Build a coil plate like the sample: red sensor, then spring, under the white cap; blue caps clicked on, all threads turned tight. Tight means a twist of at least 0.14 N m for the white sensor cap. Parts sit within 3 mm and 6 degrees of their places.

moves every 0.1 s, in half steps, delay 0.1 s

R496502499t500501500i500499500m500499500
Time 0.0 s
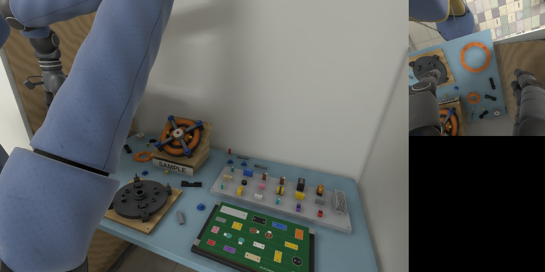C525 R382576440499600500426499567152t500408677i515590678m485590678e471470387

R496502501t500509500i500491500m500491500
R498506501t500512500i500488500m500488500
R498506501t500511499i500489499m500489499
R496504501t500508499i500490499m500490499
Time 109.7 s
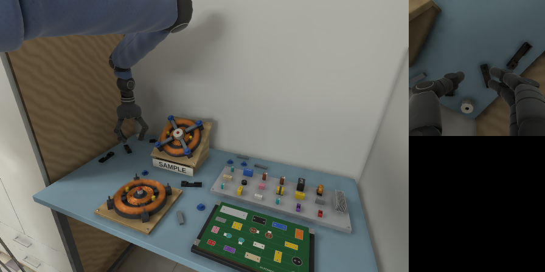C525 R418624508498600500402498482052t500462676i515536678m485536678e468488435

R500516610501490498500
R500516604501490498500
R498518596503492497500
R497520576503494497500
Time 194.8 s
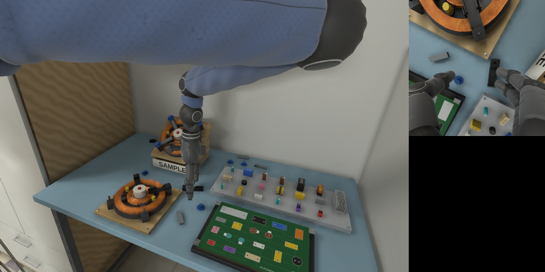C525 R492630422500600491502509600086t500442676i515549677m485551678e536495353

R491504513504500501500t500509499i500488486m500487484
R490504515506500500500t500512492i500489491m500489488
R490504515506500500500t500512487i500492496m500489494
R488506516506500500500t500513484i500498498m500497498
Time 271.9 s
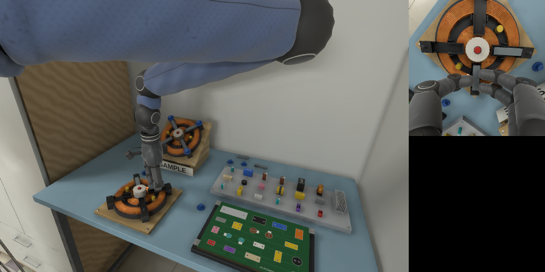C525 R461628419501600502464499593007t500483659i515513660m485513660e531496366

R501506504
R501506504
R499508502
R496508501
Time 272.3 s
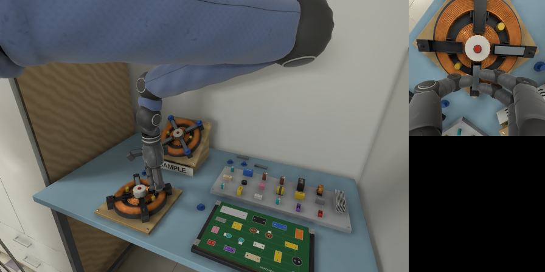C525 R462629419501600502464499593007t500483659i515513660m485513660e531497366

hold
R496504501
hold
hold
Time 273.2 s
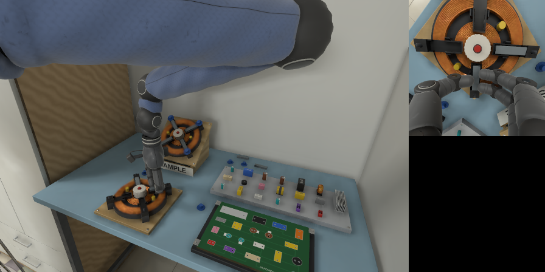C525 R462631419501600502464499593007t500483659i515513660m485513661e531498366

Rt500495500i500506500m500506500
Ri500506500m500507500
Ri500505500
hold
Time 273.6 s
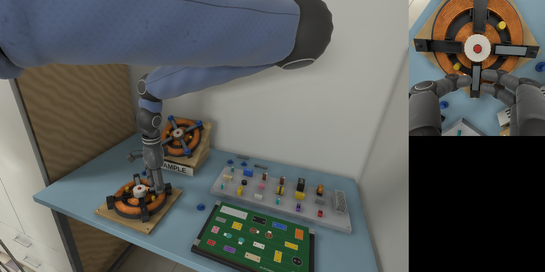C525 R462631419501600502464499593018t500478659i515518660m485519660e531498366

hold
hold
R496498501
R496490501
R496482501
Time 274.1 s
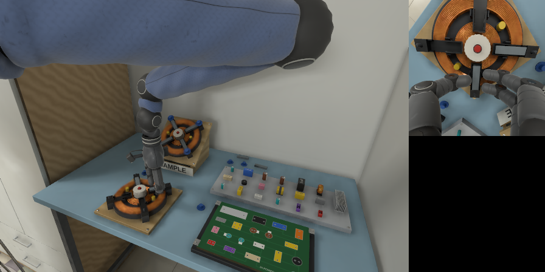C525 R462630419501600502464499593020t500478659i515520660m485521661e531497366

R496474501
R496476501
R496482499e528488423
R496492499e529494425
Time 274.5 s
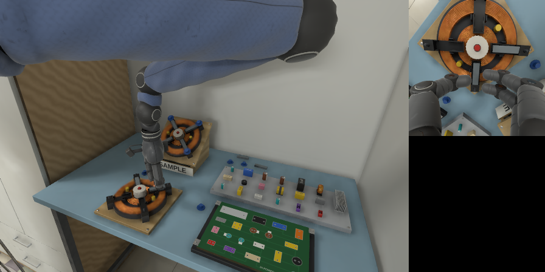C525 R462625419501600502464499593020t500478659i515520660m485521661e532494365

hold
hold
R501492504t500497500i500503500m500502500
R509486508500502500500
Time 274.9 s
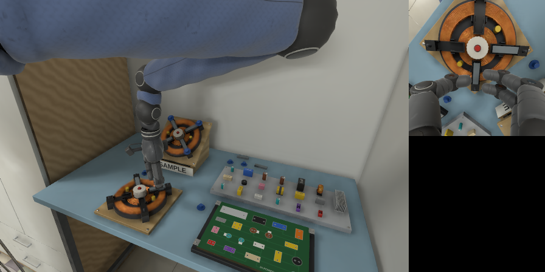C525 R462624419501600502464499593020t500478659i515520660m485521661e531493365

R533484520500510500500i500502500
R559488531498516501500
R578494542498520501500e536496398
R591498549500522500500e533494403
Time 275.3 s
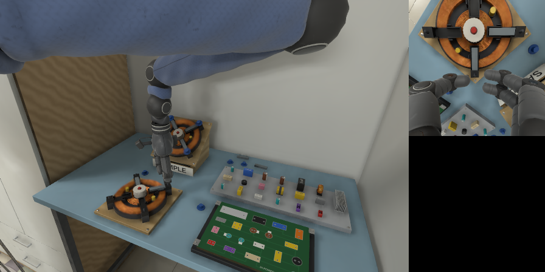C525 R472621424501600501472499596025t500475659i515523660m485523661e533491361

R594498552500524500500e529498413
R596500552500524500500e525506420
R595504550500524500500e522512431
R595504550499524498500e520514440
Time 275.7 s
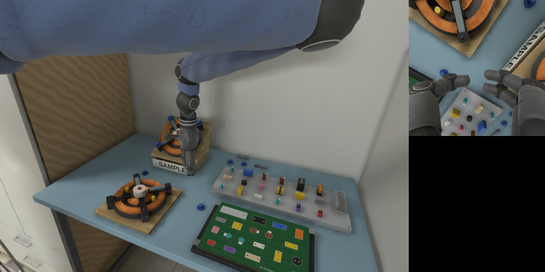C525 R493621435500600500489500599025t500475659i515523660m485523661e535489356

R595502550501524498500e515508452
R593512549499524498500e514520461
R594506552502524499500e510518470
R593508550502524499500e510520476
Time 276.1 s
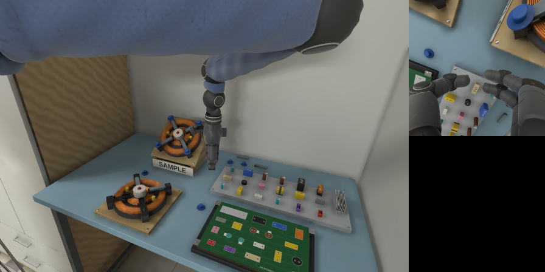C525 R515622446500600500507500600025t500475659i515523660m485523661e535490356

R595508550501524498500e504520486
R593514549499524498500e502530499
R591512551499524498500e498534509
R594510552501524498500e495530518
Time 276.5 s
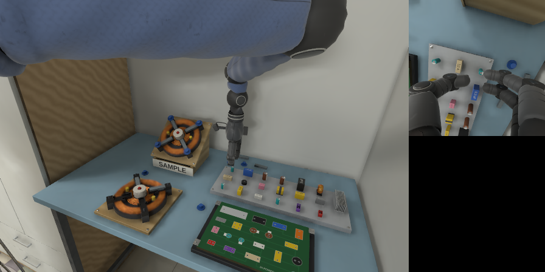C525 R536624457499600499525501597025t500475659i515523660m485523661e533492362

R593516550501524498500e489538528
R591518549501524498500e481540536
R585528544501522498500
R578528542501520498500
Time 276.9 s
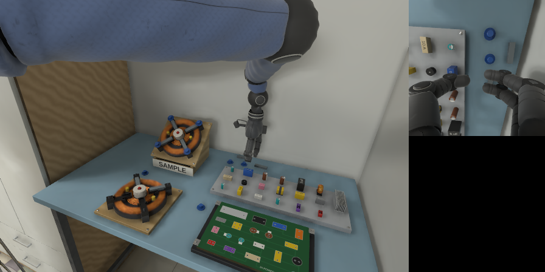C525 R557627467499600499542501591025t500475659i515523660m485523661e528496373

R552532529501514498500
R523534516501508498500
R505528505
R496518501
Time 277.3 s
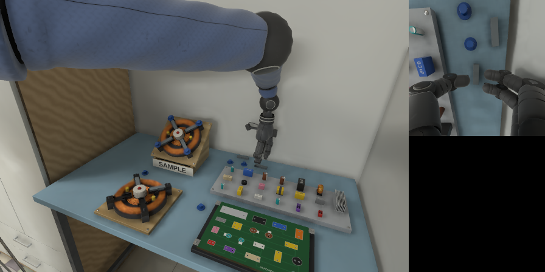C525 R568634473499600500550501586025t500475659i515523660m485523661e522504383

R492508500
R492506500
hold
hold
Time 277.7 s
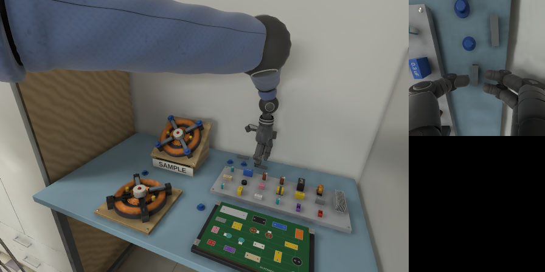C525 R568635473500600500550500586025t500475659i515523660m485523661e521505384

hold
hold
R493500496
hold
hold
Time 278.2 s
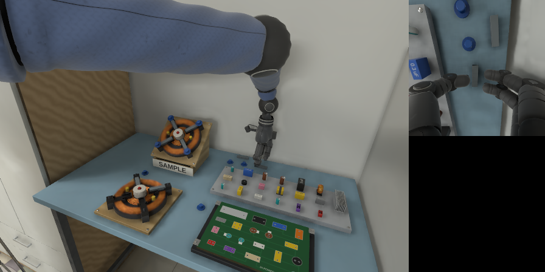C525 R568635473500600500550500587025t500475659i515523660m485523661e522505383

hold
R493500498
hold
hold
hold
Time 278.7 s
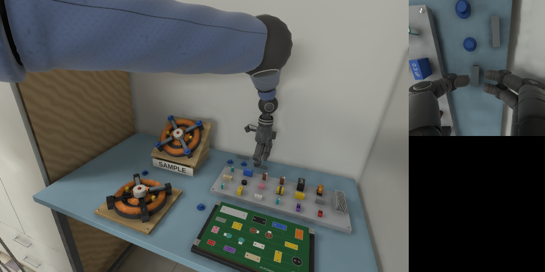C525 R568635473500600500550500587025t500475659i515523660m485523661e522505383

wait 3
R499502496498498501500
R502506493498494501500
R500516494
R498524494500496500500
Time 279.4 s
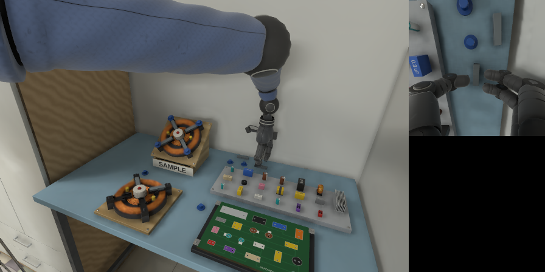C525 R569636472500600500548500588025t500475659i515523660m485523661e521505384

R495524497
R496520499
R496512499
R496508499
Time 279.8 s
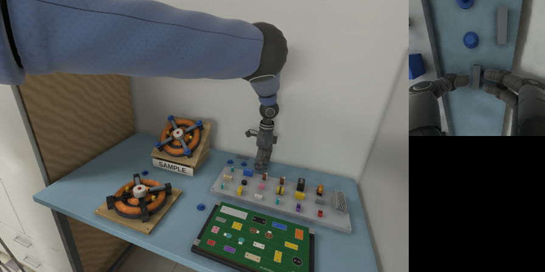C525 R569641472500600500547500588025t500475659i515523660m485523661e521508384

hold
R493502498
hold
hold
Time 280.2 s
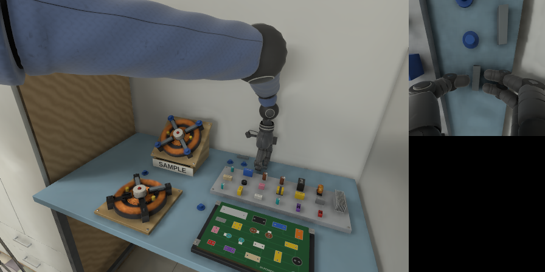C525 R569641472500600500547500588025t500475659i515523660m485523661e521509385

Rt500506500i500496500m500495500
Ri500495500m500494500
Rt500506499i500495500
Rt500504499i500495500m500494499
Rt500503500i500495500m500494500
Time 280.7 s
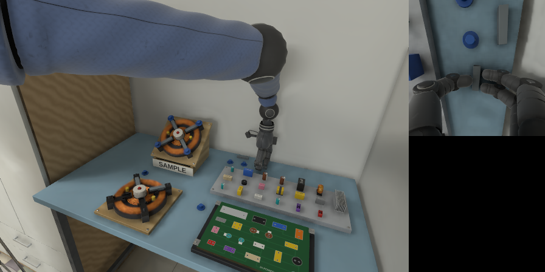C525 R569641472500600500547500588015t500481659i515519660m485518661e521509384

Ri500495500m500495500
Rt500503500i500495500m500495500
Rt500498500i500495500m500500499
Rt500500499i500499500m500498499
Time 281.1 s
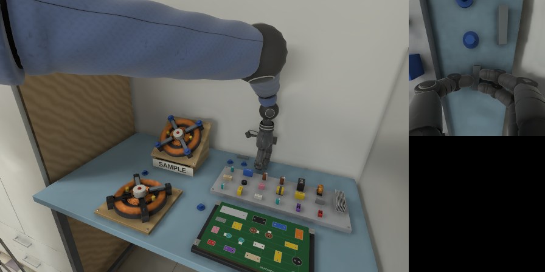C525 R569641472500600500547500588008t500483659i515513660m485513661e521509384

Rt500503498i500499499m500497498
hold
R495496497t500504498i500499499m500497499
R495488497
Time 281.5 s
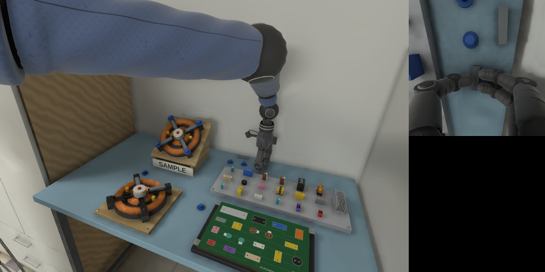C525 R569641472500600500547500588008t500483659i515512660m485512660e521509385

R494482500t500504498i500498499m500496498e499510496
R494480500t500505498i500497499e498504501
R494484500e498514501
Rt500506497i500496498m500495497
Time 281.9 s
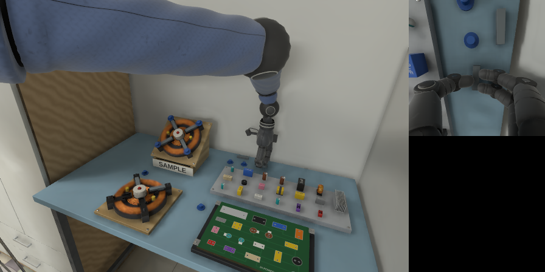C525 R569638472500600500547500588007t500483659i515513660m485512660e521506384

hold
R496502499
R496500499
R496486499
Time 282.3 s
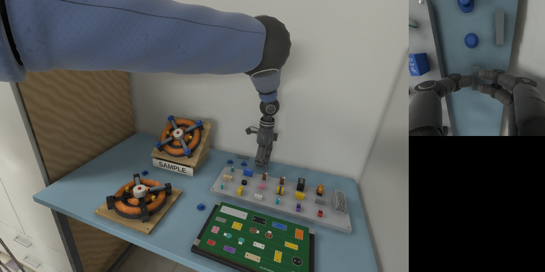C525 R569637472500600500547500588007t500483659i515513660m485512660e521506384

R493472498
R485462492500494500500
R473460485500488500500
R457466473500478500500
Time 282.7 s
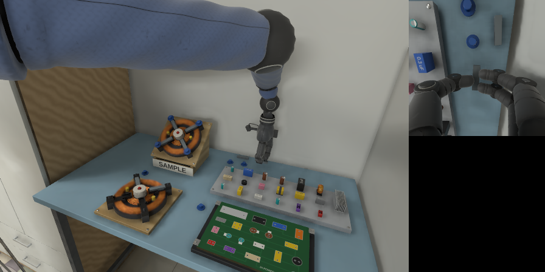C525 R568632471500600500545500589007t500483659i515513660m485512660e523502381

R440474465499468502500
R435482460499462502500e531486441
R433486463498462501500e525486443
R431488463498462501500
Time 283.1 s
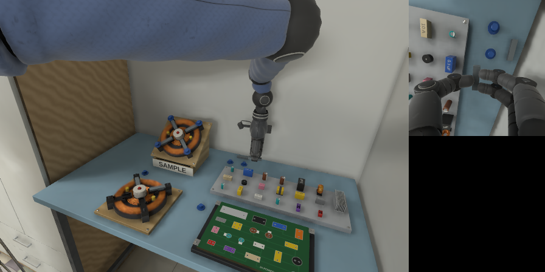C525 R558626465500600500525500597007t500483659i515513660m485512660e529494371

R431492461499462502500
R433492461499462502500e523492442
R433494461499462502500e523492442
R433494463499462502500e521494442
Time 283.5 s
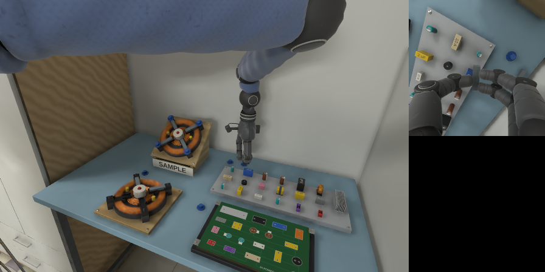C525 R544624456501600500496500600007t500483659i515513660m485512660e533489362

R433494461499462502500
R431498461498462501500
R433494463498464501500
R433498463499464502500
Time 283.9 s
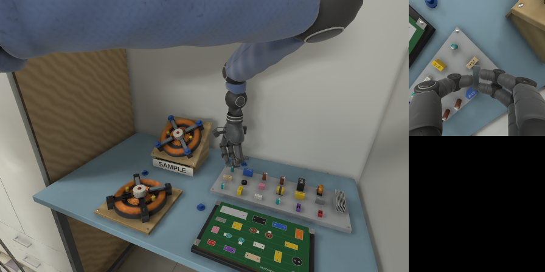C525 R530622448501600501468500595007t500483659i515513660m485512660e534485356

R433498463499462502500e518500445
R433498463498462501500e516496448
R433498463498462501500e517500443
R433502461499462502500e518506439
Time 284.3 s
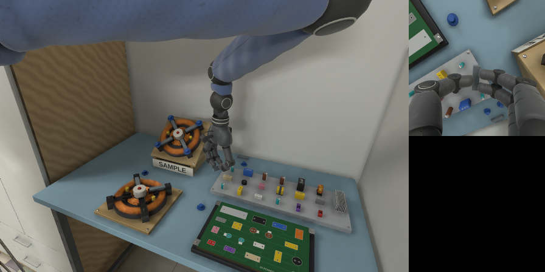C525 R517621439501600500442500582007t500483659i515513660m485512660e535482353

R433498463499462502500e518508439
R433498463498462501500e521528434
R433500461498462501500e523538427
R433502463500464500500e520522432
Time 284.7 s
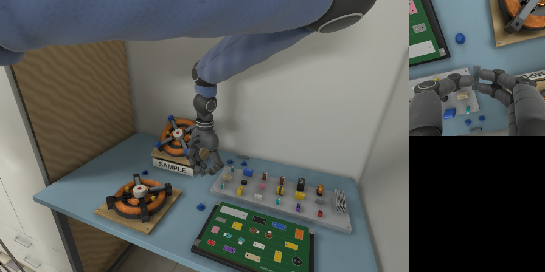C525 R503621431501600500421500562007t500483659i515513660m485512660e536482350

R433502463500464500500
R431502463499462502500
R433502463499462502500
R433502463498462501500
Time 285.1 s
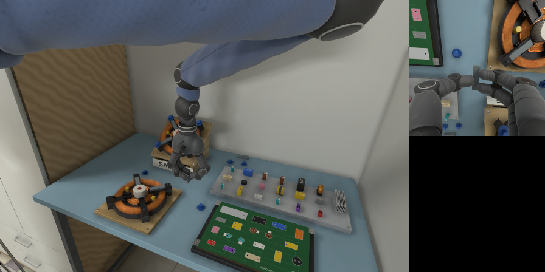C525 R489622422501600501407500537007t500483659i515513660m485512660e537484350

R433502463498462501500e515508444
R433504463498462501500e516504446
R433504463498462501500
R433504463498462501500
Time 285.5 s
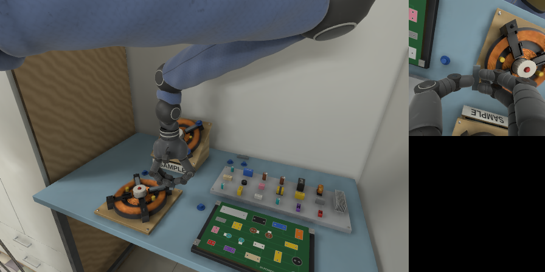C525 R475622414501600501400501509007t500483659i515513660m485512660e536484353

R433508461499462502500
R433508463501462502500e519520441
R436510464500464500500e518516447
R444512470498470501500e520520445
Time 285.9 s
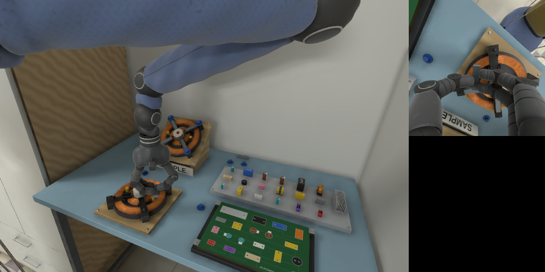C525 R462624405500600501402500481007t500483659i515513660m485512660e534486359

R457514479498478501500e524520437
R476514488498488501500
R491512496
hold
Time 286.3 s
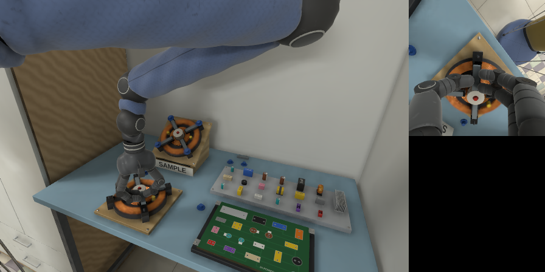C525 R453626400500600501407501464007t500483659i515513660m485512660e531488366

R496502501
hold
hold
R496500501500498500500
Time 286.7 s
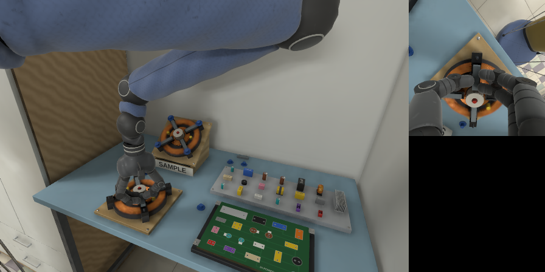C525 R453627400500600500407500464007t500483659i515513660m485512660e531489366

hold
R496500501500500500500
hold
hold
hold
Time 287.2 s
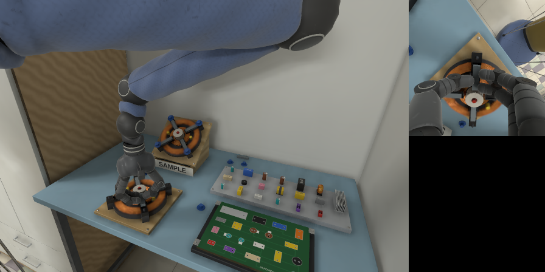C525 R453627400500600501407500463007t500483659i515513660m485512660e531489365

hold
hold
R499502504
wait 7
R494502500
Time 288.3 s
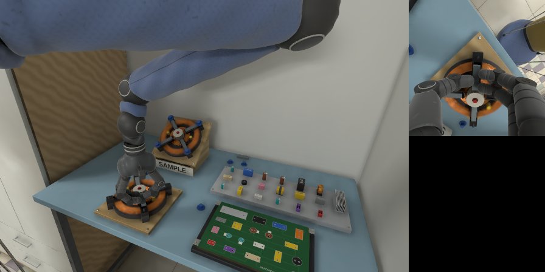C525 R453627400500600501407500463007t500483659i515513660m485512660e531489365

R494504500502500501500
R494508500
R498510499
R499508496e538520398
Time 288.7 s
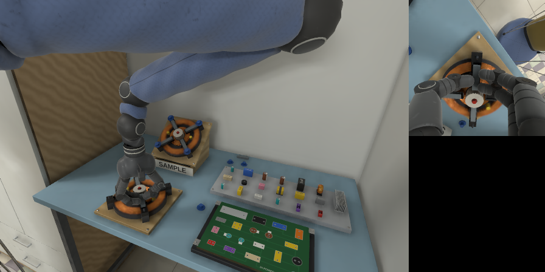C525 R453628400499600502407500463007t500483659i515513660m485512660e532490364

R497506497e540530391
R495506497e540532391
R496506501e535528397
R497508503
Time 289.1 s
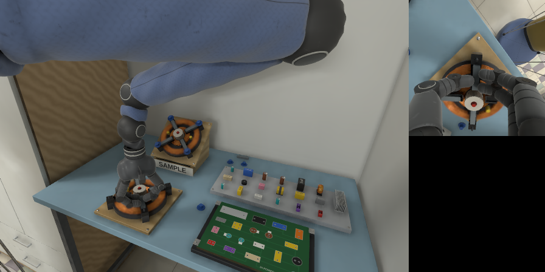C525 R453629399499600502407500463007t500483659i515513660m485512660e533495361

R496508501
hold
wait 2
Rt500503498i500498499m500497498
Rt500499500i500499500m500499500
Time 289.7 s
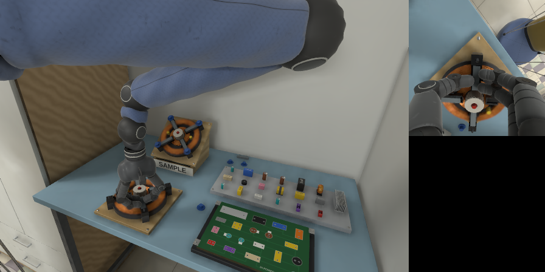C525 R453631399499600502407500463007t500483659i515513660m485512660e533497361

Rt500498500i500502500m500502500
Rt500497500i500503500m500503500
Rt500495500i500507500m500508500
Ri500507500m500507500
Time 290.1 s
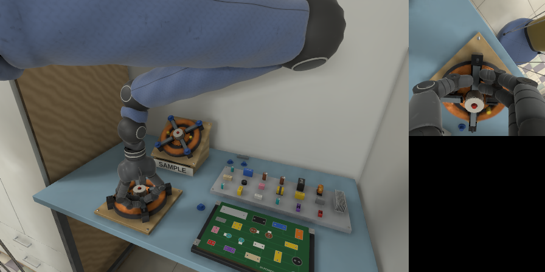C525 R453631399499600502407500463011t500481659i515514660m485514660e533497361

hold
hold
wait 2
R494498502t500501500
R494490502
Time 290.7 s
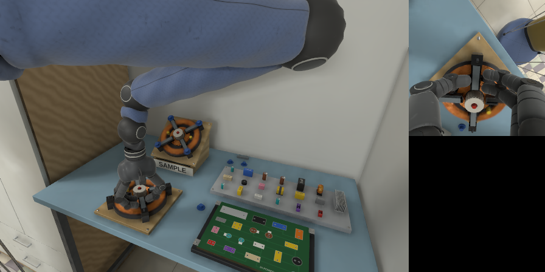C525 R453631399499600502407500463021t500477659i515520660m485520660e533497361

R496480501
R496474501
R496476501
R496484501
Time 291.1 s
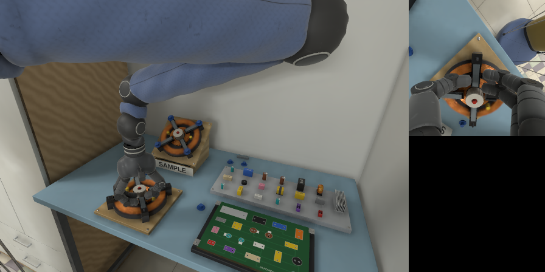C525 R453627399499600502407500464020t500478659i515521660m485520660e533494360

R496492501
hold
hold
hold
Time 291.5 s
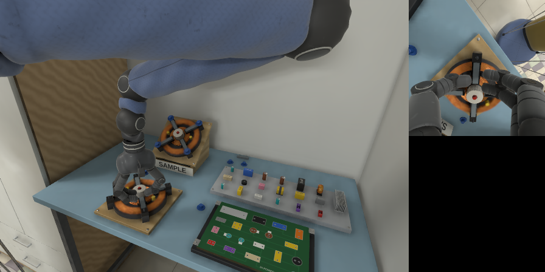C525 R453624399499600502407500463020t500478659i515521660m485520660e534493360

R497494505t500492500i500508500m500508500
R505486509500502500500t500485501i500516503m500517503
R525484522500504500500t500483507i500518508m500518508
R548488536498506501500e536488384
R570492549500510500500e537486373
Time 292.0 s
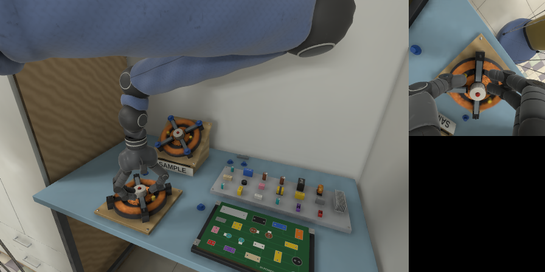C525 R456622401499600502406500465046t500465661i515534664m485534664e534491358

R584494553500510500500e535490374
R589498550500510500500e532502377
R591496551502512499500e528498386
R589500552501512498500
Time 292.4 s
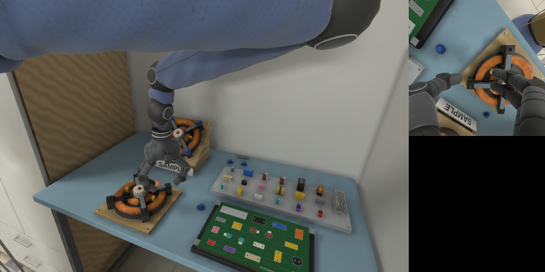C525 R474620412499600502404499471058t500460666i515540668m485540668e537487349

R588500554501510498500t500499500
R587506556502510499500t500499501
R587504558502510499500e514510438
R582504562501510498500e509506460
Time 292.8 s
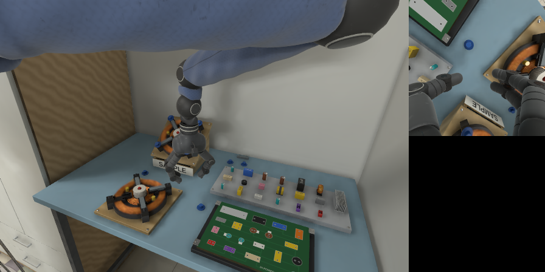C525 R494620423499600503402500479058t500459667i515540668m485540668e538486344

R577504567501512498500e507510473
R575504572501512498500e507514479
R571508575501510498500e504520491
R567506581501510498500e500516506
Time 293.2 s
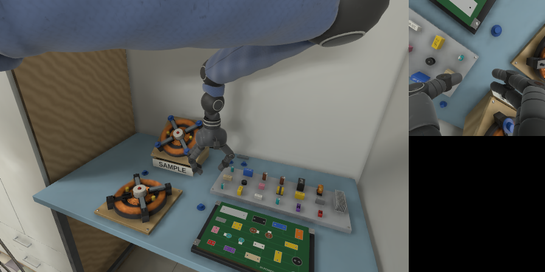C525 R512621437500600503401500487059t500459667i515540668m485540668e537486349

R561508584501512498500e498520513
R558508587504512499500e494524523
R554510589502510499500
R553508591503510497500
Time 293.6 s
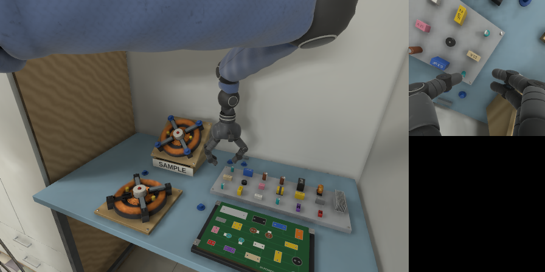C525 R527623455500600503400500495059t500459667i515540668m485540668e533488360

R549516592503510497500
R551514592501510498500
R551516592501510498500e467538561
R549522584503510497500e467544559
